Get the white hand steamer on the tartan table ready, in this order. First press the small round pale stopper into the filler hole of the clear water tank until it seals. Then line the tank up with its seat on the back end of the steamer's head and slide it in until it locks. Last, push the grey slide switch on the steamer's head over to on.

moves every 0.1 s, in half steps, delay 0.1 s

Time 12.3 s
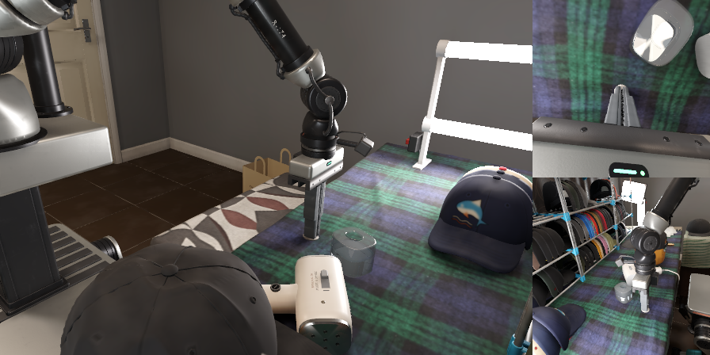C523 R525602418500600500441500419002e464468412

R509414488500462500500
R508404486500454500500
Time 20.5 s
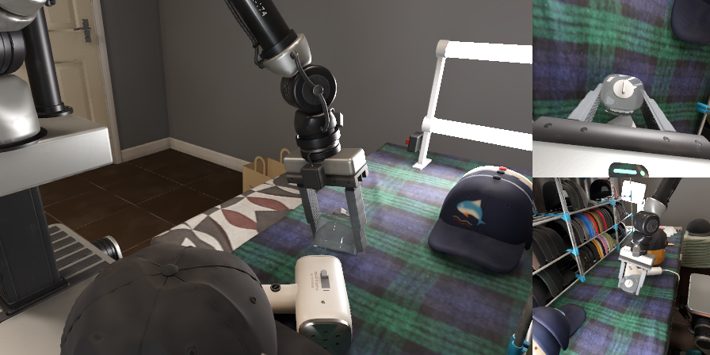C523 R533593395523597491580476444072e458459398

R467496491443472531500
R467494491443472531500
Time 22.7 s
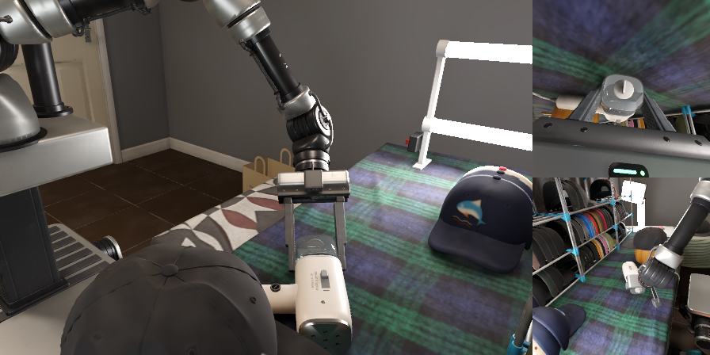C523 R523599384502569428600492495072e467482432

R498502484
R498502484
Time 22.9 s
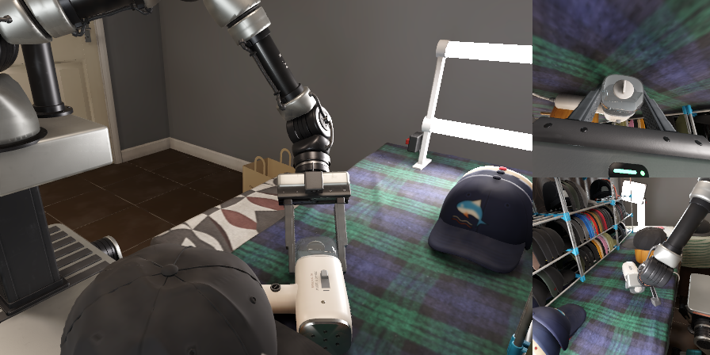C523 R523599383502569428600492495072e467482431

R498502482
R497502486
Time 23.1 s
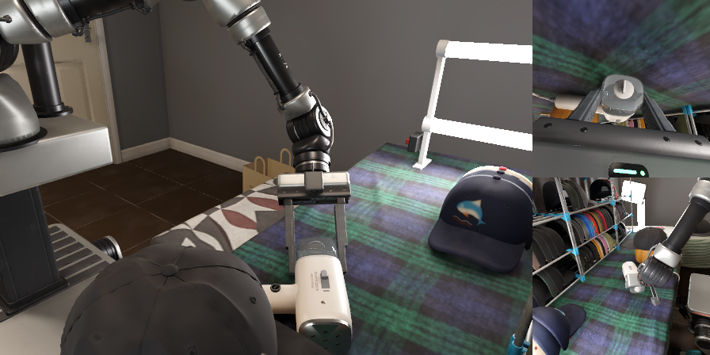C523 R523599382502570428600492494072e467481431

R498502495
R497500501
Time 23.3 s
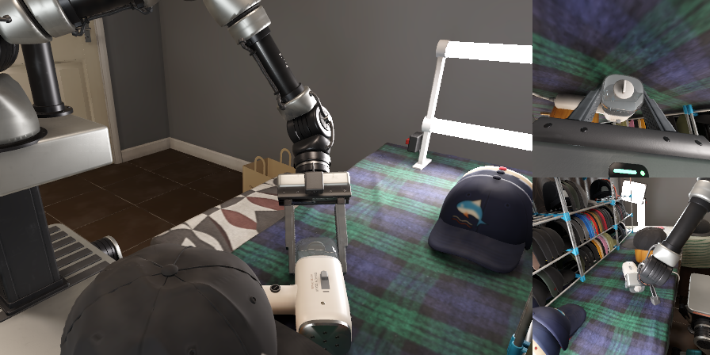C523 R523599382502569428599492494072e467481431

R498500506
R499498508
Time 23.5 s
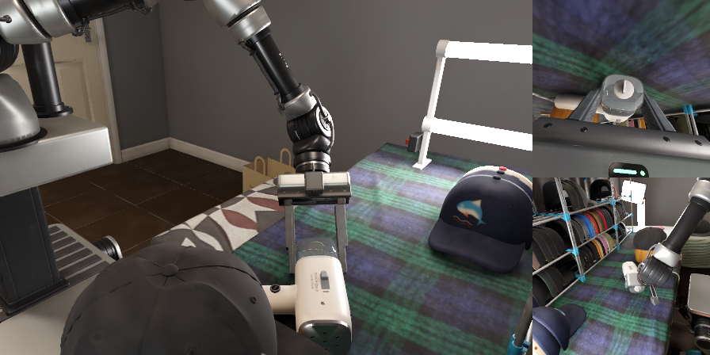C523 R523599382502569428599492494072e467481431

hold
hold
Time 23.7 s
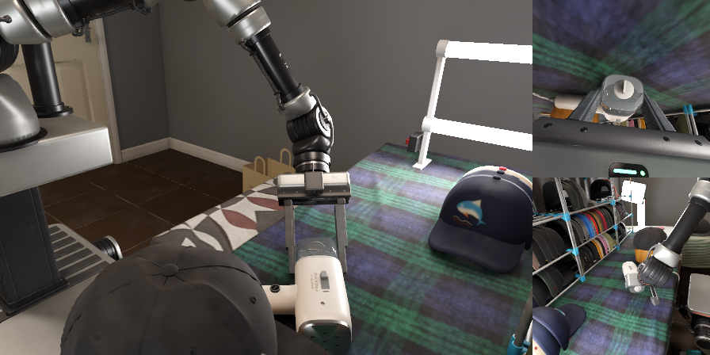C523 R523599382502569428599492494072e467481431

hold
hold
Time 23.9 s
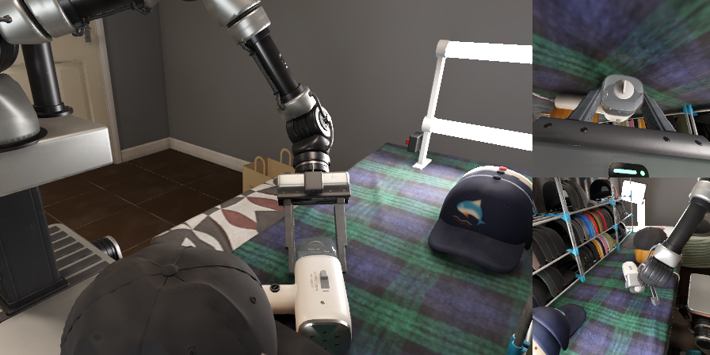C523 R523599382502569428600492495072e467482431

R500500504500500500518
hold
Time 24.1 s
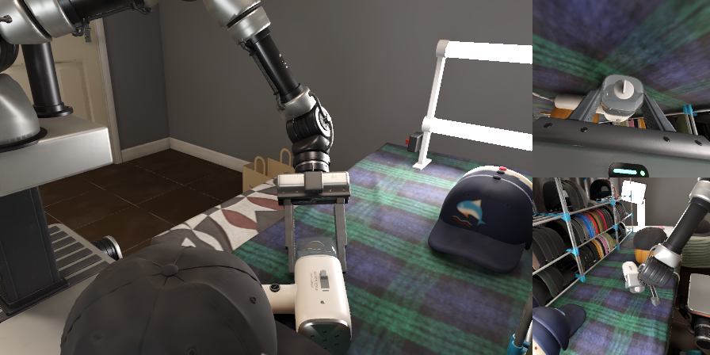C523 R523599382502569428600492495072e467482432

hold
R499500502
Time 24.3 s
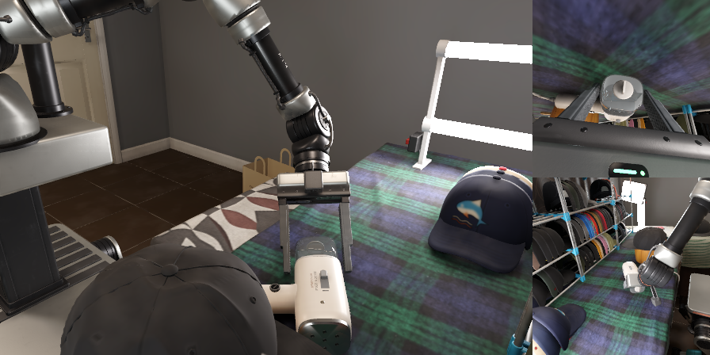C523 R523599383502569428599492495090e467482432

R498486499
R499462497
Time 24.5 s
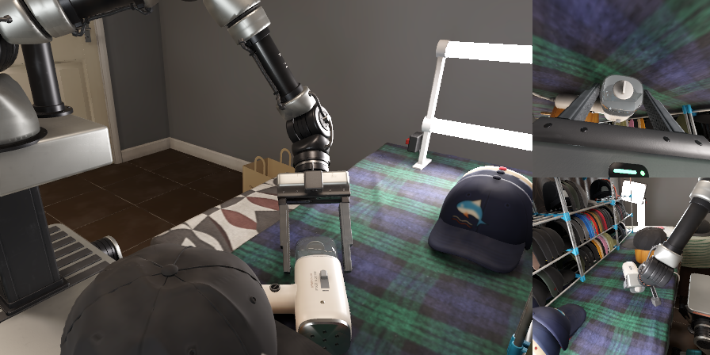C523 R523599383502569428600492495090e467482432

R498436493502500501500
R500418485
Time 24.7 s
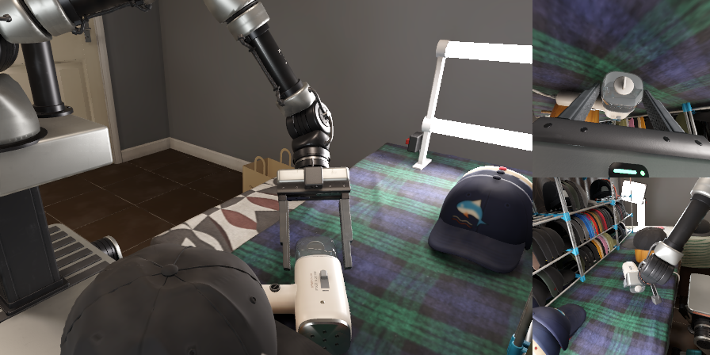C523 R523596383502569428600492495090e466480432

R498416478
R497428471502500501500
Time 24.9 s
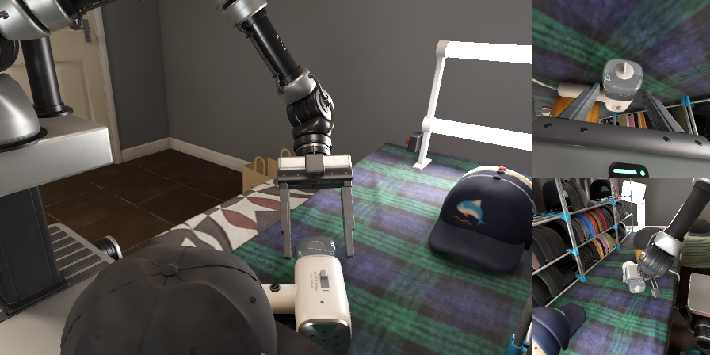C523 R523587381502570428600492495090e463472429

R496450473
R497472481502502501500
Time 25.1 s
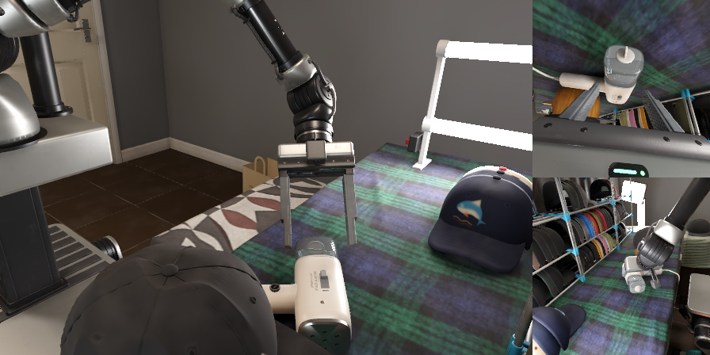C523 R523583379502570429600492495090e462470428

hold
hold
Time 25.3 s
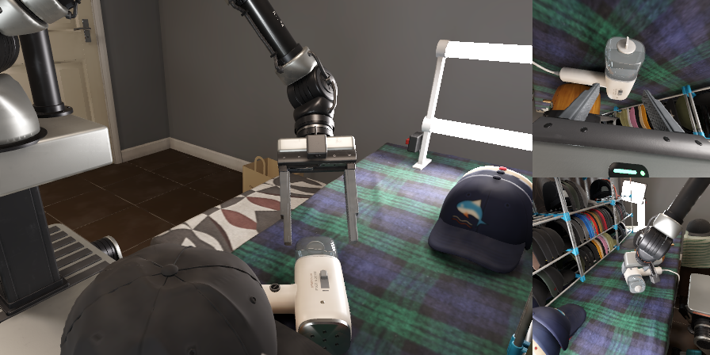C523 R522581378502570429600492494090e461467427

hold
hold
R501506487500500500460
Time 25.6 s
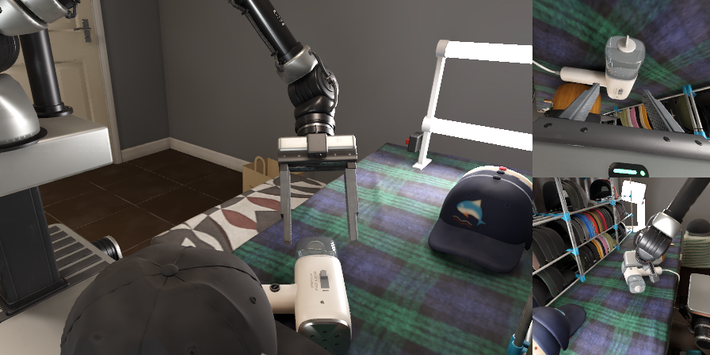C523 R522581378501571429600492494090e461467426

R500510474500500500460
R500512463500500500460
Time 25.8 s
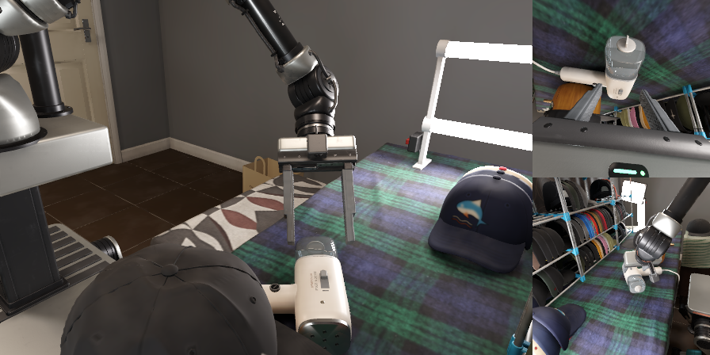C523 R523581377501571429600492494069e461467426

R498514461500500500460
R498512461500500500460
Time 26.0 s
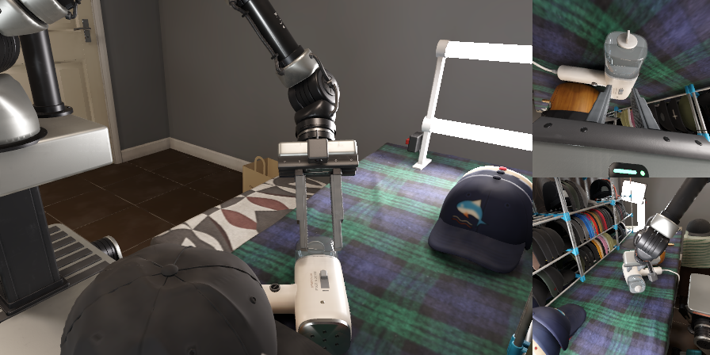C523 R522583373501571429600492494019e462468424

R498512462
R498508467
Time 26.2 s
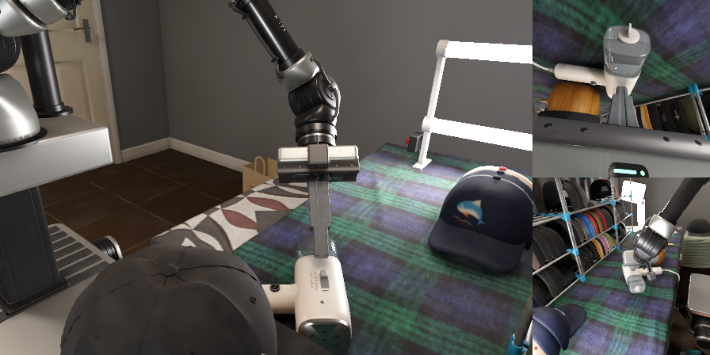C523 R522584370501570429600493494000e463468423

R498504471
R498502473
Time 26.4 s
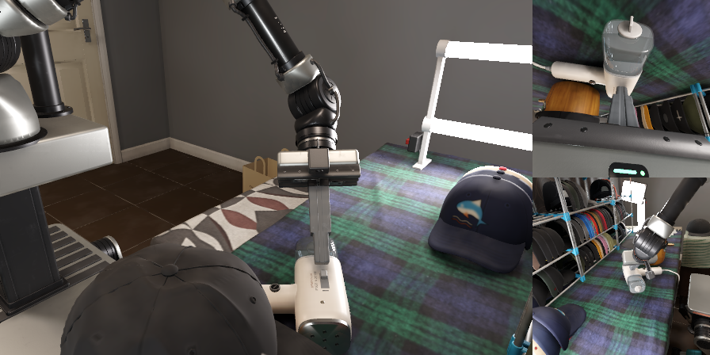C523 R522584368501571429600492494000e463468423

R500500474
R499500476
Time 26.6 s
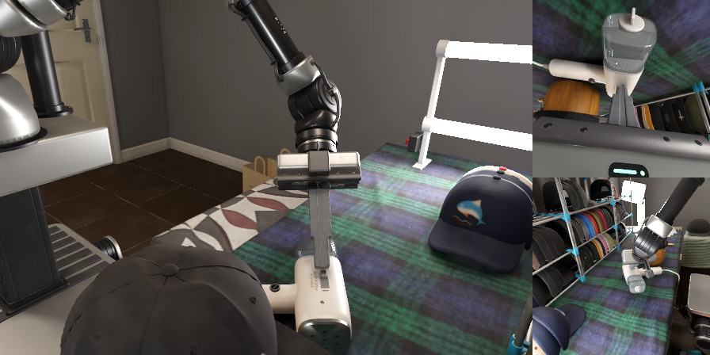C523 R522584365501571429600492494000e463468421

R501500477
R500500478
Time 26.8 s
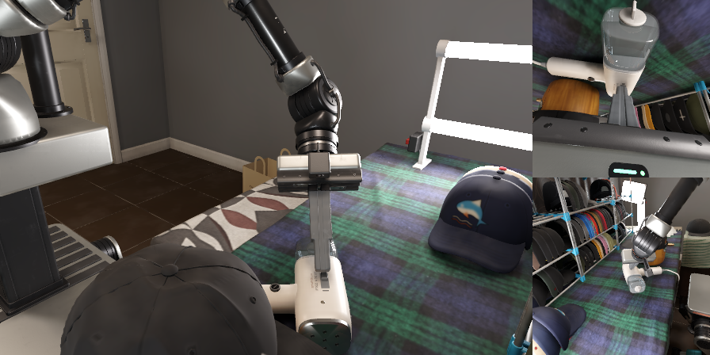C523 R522584364501571429600492494000e463468421

R499500480
R500500485
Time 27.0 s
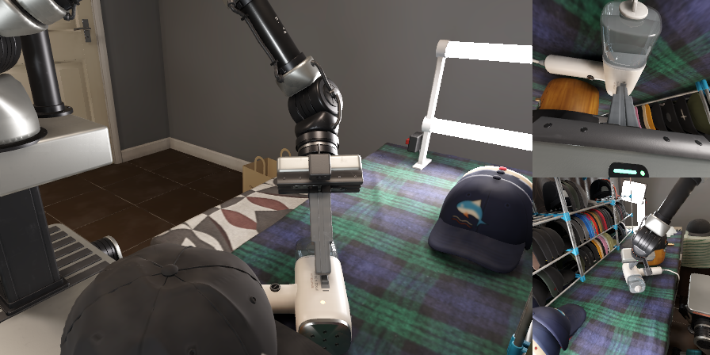C523 R522584362501571429600492494000e463468420

R500500489
R500500494
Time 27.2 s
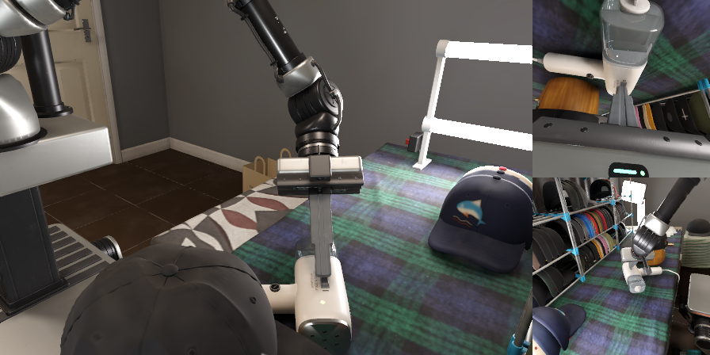C523 R522584361501571429600492494000e463468419

hold
hold
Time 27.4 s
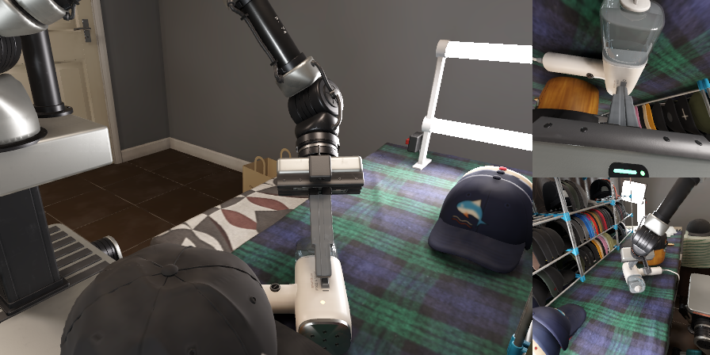C523 R522584361501571429600492494000e463468419

R501472513498500499540
R501444530498500499540
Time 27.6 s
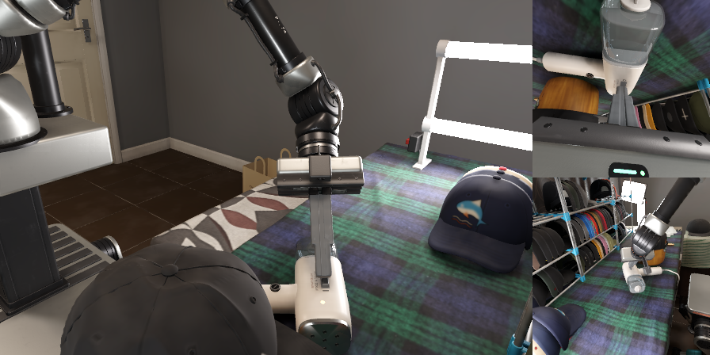C523 R522584361501571429600492494000e463468419

R503414546501500498540
R502402548500500500540
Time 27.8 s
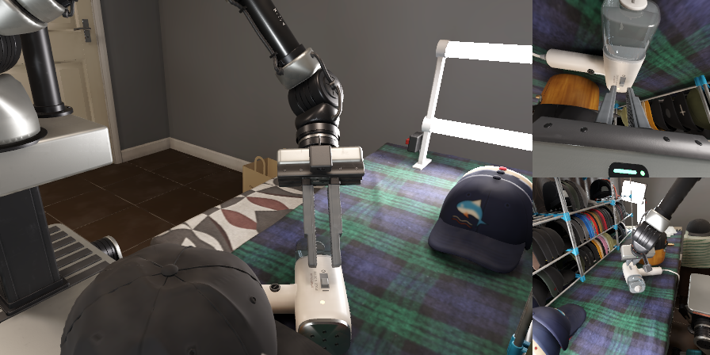C523 R522577365502570429599492494040e460463420

R502408539500500500540
R502424533500500500540
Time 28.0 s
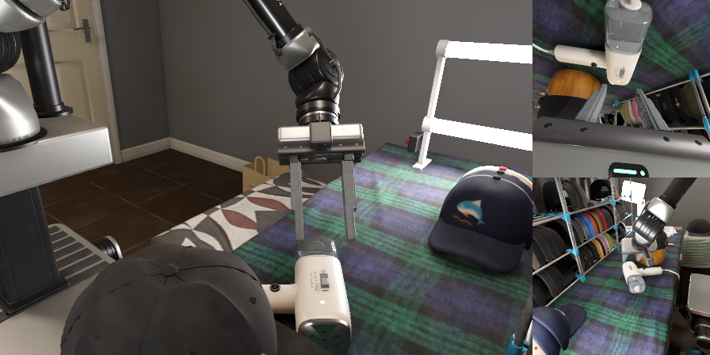C523 R522571367502571429599492494071e459461421

R501452520500500500540
R501476509500500500528
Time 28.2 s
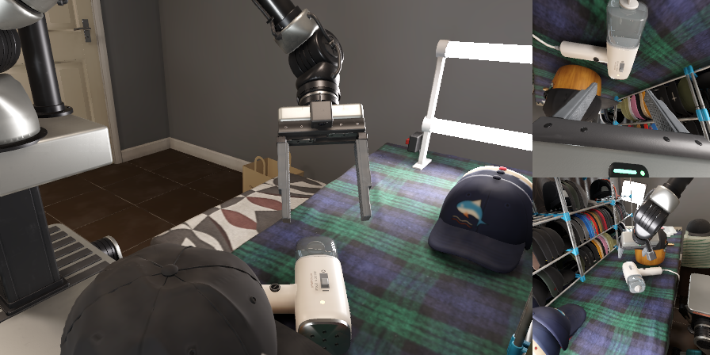C523 R522565370502571429599492494110e456457421

hold
hold
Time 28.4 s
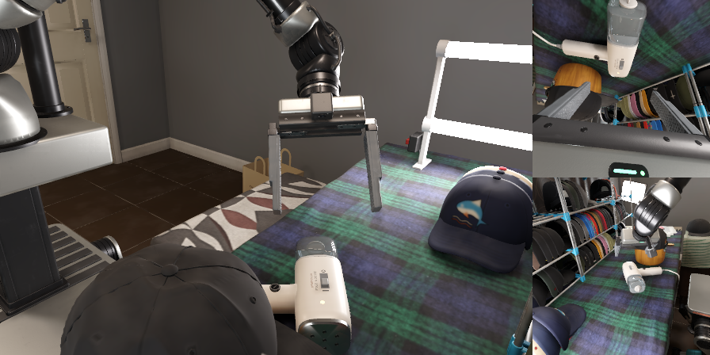C523 R522563371502571429599492494128e454455421

hold
hold
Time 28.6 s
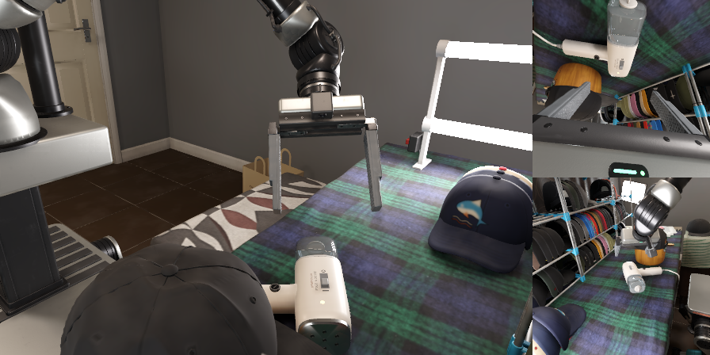C523 R522563371502571429599492494128e454455421

hold
hold
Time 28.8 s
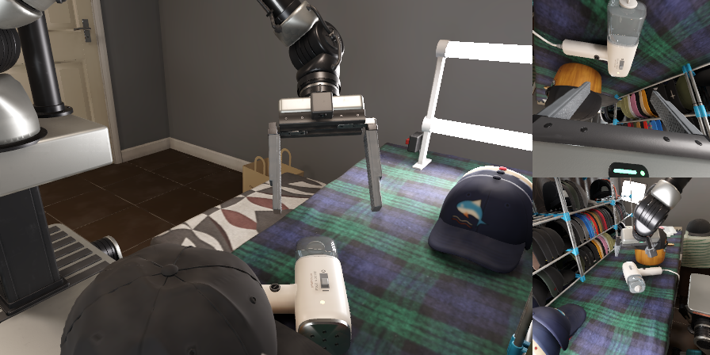C523 R522563371502571429599492494128e454455421

hold
hold
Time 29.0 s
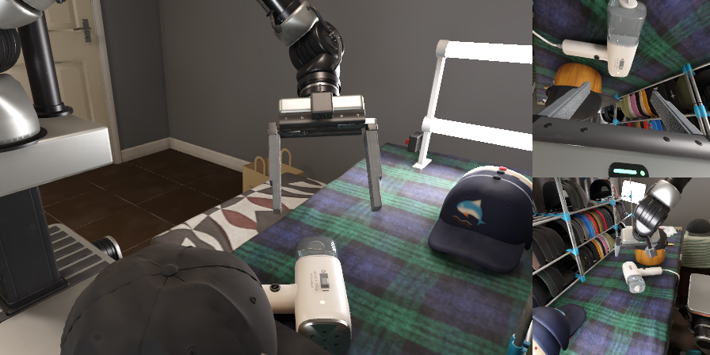C523 R522563371502570429599492494128e454455421

hold
hold
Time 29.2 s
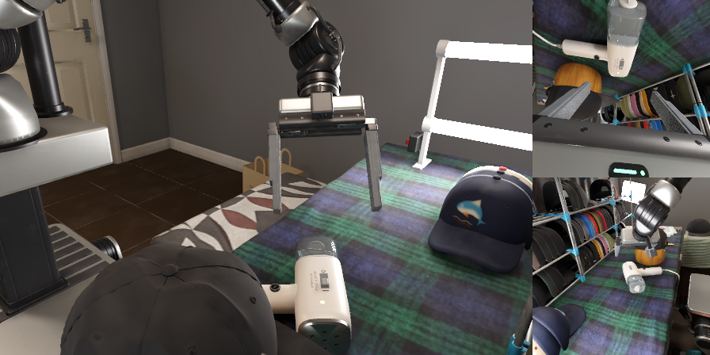C523 R522563371502570429599492494128e454455421

done
